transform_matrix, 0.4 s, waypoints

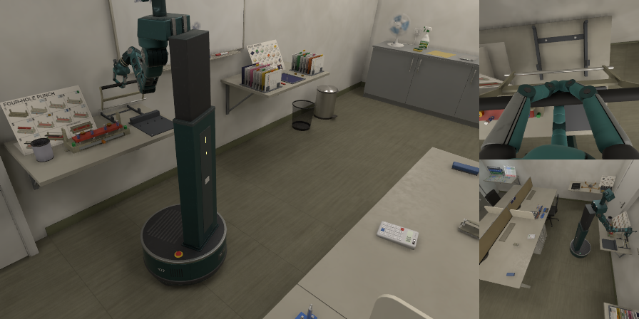R 577 -295 229, 26 -10 -96, -81 -57 -16, 0, tips 0 -7 151, 5 3 152, -6 3 152. Base. Camera -908 1329 950, 32 -79 -52, -92 -39 2
matrix: 0.530 -0.806 0.263 0.577 -0.816 -0.569 -0.100 -0.295 0.230 -0.162 -0.960 0.229; gripper: 0.000; thumb: 0.000 -0.007 0.151; index: 0.005 0.003 0.152; middle: -0.006 0.003 0.152
base: 0.000 0.000 0.000

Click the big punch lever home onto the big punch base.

matrix: 0.539 -0.809 0.234 0.548 -0.817 -0.570 -0.090 -0.224 0.206 -0.142 -0.968 0.266; gripper: 0.036; thumb: 0.000 0.016 0.136; index: -0.029 -0.016 0.121; middle: 0.026 -0.015 0.124
